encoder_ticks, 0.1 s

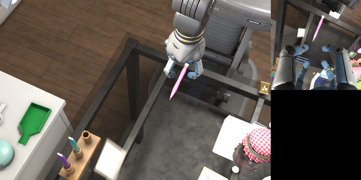R joints 5 25 104 0 52 -72, 396 -31 162, -1 0 -100, 38 93 0, 50, tips 0 -33 123, 30 0 123, 0 30 123, -30 0 123. Torso joints 185. Camera 815 63 838, -41 -22 -89, -44 90 -2
2101,2327,3228,2046,2640,1226,50,0,-33,123,30,0,123,0,30,123,-30,0,123,185

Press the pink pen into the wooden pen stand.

2107,2336,3275,2046,2585,1260,40,0,-28,123,29,0,123,0,29,123,-29,0,123,185
